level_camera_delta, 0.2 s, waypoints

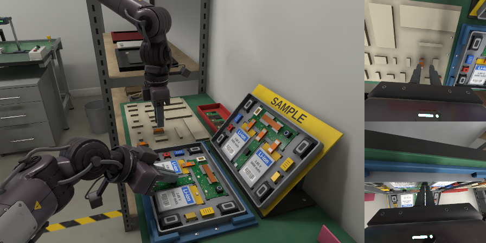R -27 376 435, 67 59 45, -55 -1 83, 2. L -71 358 667, 1 100 0, 28 0 -96, 21. Base. Camera 399, 0 47 88, 100 0 0

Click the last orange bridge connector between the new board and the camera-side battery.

R501514497497500503504 L495510512500499501500 B499500500
